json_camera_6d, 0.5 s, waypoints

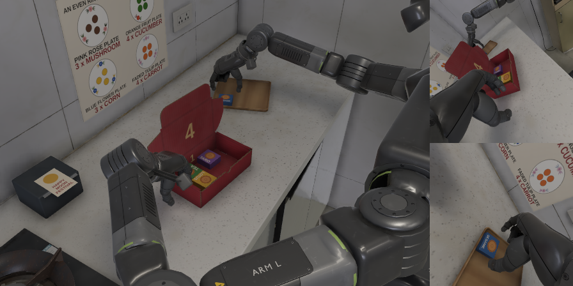R 37 -185 1388, 3 67 74, -99 -9 12, 46, tips 15 5 125, 15 88 125, 7 44 74, -10 40 66, -22 39 59. L -85 108 926, 6 70 71, -42 66 -62, 40, tips 15 -19 124, 24 -74 125, 6 -74 125, -10 -40 66, -21 -39 60. Base. Camera 777, 0 -79 -62
{"right": {"position": [0.037, -0.185, 1.388], "rotation": [-0.142, 0.735, -0.663, -0.990, -0.086, 0.116], "gripper": 0.046, "thumb": [0.015, 0.005, 0.125], "index": [0.015, 0.088, 0.125], "middle": [0.007, 0.044, 0.074], "ring": [-0.010, 0.040, 0.066], "little": [-0.022, 0.039, 0.059]}, "left": {"position": [-0.085, 0.108, 0.926], "rotation": [0.906, 0.258, -0.336, -0.419, 0.661, -0.623], "gripper": 0.040, "thumb": [0.015, -0.019, 0.124], "index": [0.024, -0.074, 0.125], "middle": [0.006, -0.074, 0.125], "ring": [-0.010, -0.040, 0.066], "little": [-0.021, -0.039, 0.060]}, "base": [0.000, 0.000, 0.000]}

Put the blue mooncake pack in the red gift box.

{"right": {"position": [0.036, -0.170, 1.399], "rotation": [-0.139, 0.740, -0.657, -0.990, -0.088, 0.111], "gripper": 0.041, "thumb": [0.015, 0.009, 0.125], "index": [0.015, 0.083, 0.125], "middle": [0.007, 0.044, 0.073], "ring": [-0.010, 0.040, 0.065], "little": [-0.022, 0.039, 0.059]}, "left": {"position": [-0.084, 0.108, 0.925], "rotation": [0.906, 0.258, -0.336, -0.419, 0.662, -0.622], "gripper": 0.040, "thumb": [0.015, -0.019, 0.124], "index": [0.024, -0.075, 0.125], "middle": [0.006, -0.075, 0.125], "ring": [-0.010, -0.040, 0.066], "little": [-0.021, -0.039, 0.060]}, "base": [0.000, 0.000, 0.000]}
